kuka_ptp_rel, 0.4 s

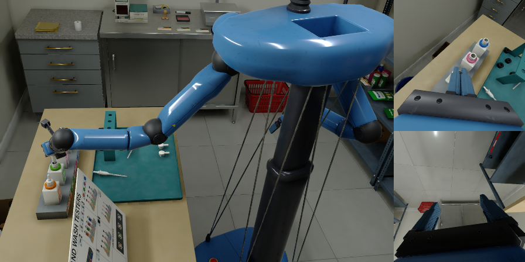R joints -4 -60 143 -3 -52 5, 211 -215 129, 52 0 -85, 0 100 0, 94. L joints 83 38 62 43 -84 111, 303 817 212, 70 15 -69, 21 -98 0, 6. Torso joints 793. Base. Camera -945 868 1160, 72 -39 -58, -43 -90 7

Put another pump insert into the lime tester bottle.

R: PTP_REL {A1 -0.24, A2 -0.01, A3 0.01, A4 -0.16, A5 -0.01, A6 0.30}
L: PTP_REL {A1 0.05, A2 -0.24, A3 -4.02, A4 0.39, A5 3.06, A6 -2.98}
L: GRIP(0.0)
